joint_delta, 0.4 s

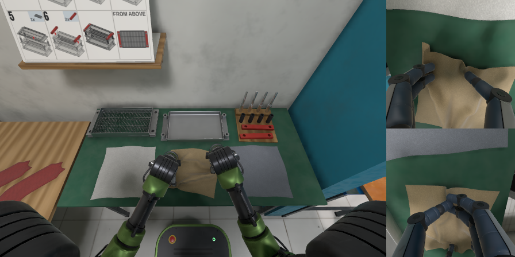R joints -27 -12 129 -17 -82 -155, 398 -96 844, -2 0 -100, -100 2 2, 0, tips 0 -4 141, 12 1 143, -12 -2 145. L joints -29 -16 128 -17 -77 -154, 380 91 817, -2 0 -100, 100 -3 -2, 56, tips 0 35 145, 12 -37 147, -12 -38 147. Torso joints 578. Base. Head 0 55. Camera 102 0 1573, 57 0 -82, 0 -100 0

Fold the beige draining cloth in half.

Rt500512494i500490495m500487492 L495493504499499505547t500534497i500487500m500487499 B500500500
